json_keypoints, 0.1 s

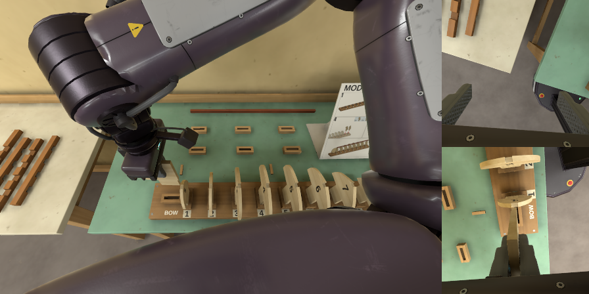R 329 79 270, 0 0 -100, -96 27 0, 8. L 408 487 329, 0 0 -100, 0 -100 0, 110. Base. Head -14 57. Camera 126 -10 647, 52 -14 -84, -25 -97 1
{"right": {"points": [328.2, 79.1, 390.0, 342.2, 75.4, 270.1, 314.8, 83.1, 270.0]}, "left": {"points": [408.3, 487.4, 449.0, 407.9, 421.8, 329.3, 407.8, 551.8, 328.6]}, "base": [0.0, 0.0, 0.000], "head": [-0.250, 1.002]}

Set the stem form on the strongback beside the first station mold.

{"right": {"points": [327.4, 77.5, 390.4, 337.4, 75.3, 270.4, 318.2, 80.7, 270.4]}, "left": {"points": [407.4, 485.8, 449.9, 407.2, 420.7, 330.0, 407.2, 550.7, 329.9]}, "base": [18.2, 19.1, 0.025], "head": [-0.249, 1.001]}
